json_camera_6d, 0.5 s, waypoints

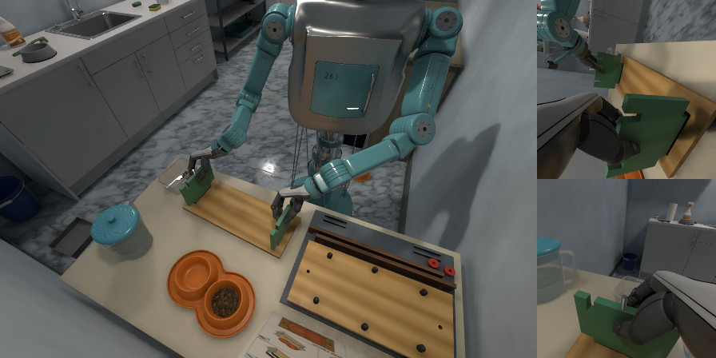R -265 -3 904, -27 91 31, -87 -37 34, 7, tips 15 35 124, 21 56 125, 4 57 125. L 48 125 783, -27 91 31, 86 37 -34, 7, tips 15 -35 124, 21 -57 126, 4 -57 126. Base. Camera 787, -3 -65 -76
{"right": {"position": [-0.265, -0.003, 0.904], "rotation": [-0.422, 0.177, -0.889, -0.866, -0.371, 0.337], "gripper": 0.007, "thumb": [0.015, 0.035, 0.124], "index": [0.021, 0.056, 0.125], "middle": [0.004, 0.057, 0.125]}, "left": {"position": [0.048, 0.125, 0.783], "rotation": [0.426, -0.175, 0.888, 0.864, 0.369, -0.342], "gripper": 0.007, "thumb": [0.015, -0.035, 0.124], "index": [0.021, -0.057, 0.126], "middle": [0.004, -0.057, 0.126]}, "base": [0.000, 0.000, 0.000]}

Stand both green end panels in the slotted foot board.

{"right": {"position": [-0.265, 0.005, 0.914], "rotation": [-0.429, 0.177, -0.886, -0.859, -0.384, 0.339], "gripper": 0.000, "thumb": [0.017, 0.049, 0.120], "index": [0.021, 0.045, 0.121], "middle": [0.005, 0.051, 0.122]}, "left": {"position": [0.049, 0.132, 0.793], "rotation": [0.424, -0.174, 0.889, 0.863, 0.374, -0.339], "gripper": 0.000, "thumb": [0.015, -0.051, 0.119], "index": [0.020, -0.047, 0.122], "middle": [0.004, -0.052, 0.123]}, "base": [0.000, 0.000, 0.000]}
